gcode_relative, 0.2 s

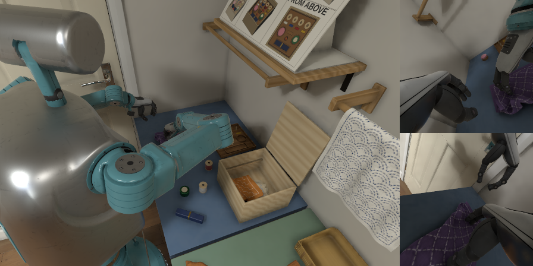R 496 80 15, 0 0 -100, 27 96 0, 88, tips 15 -4 124, 21 98 125, 4 100 125. L 493 221 105, 18 -2 -98, -98 6 -18, 28, tips 15 -25 124, 21 -68 125, 4 -68 125. Base. Camera -71 -524 807, 59 46 -67, 62 -78 2

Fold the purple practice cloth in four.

T1 G91 G1 X0.0 Y0.0 Z0.0 A0.0 B0.0 C0.0 S93.5
T1 M100 (thumb) -0.1 -2.9 0.0
T1 M100 (index) 0.1 2.0 0.0
T1 M100 (middle) 0.0 1.8 0.9
T2 G91 G1 X0.0 Y0.0 Z0.0 A0.0 B0.0 C0.0 S27.5
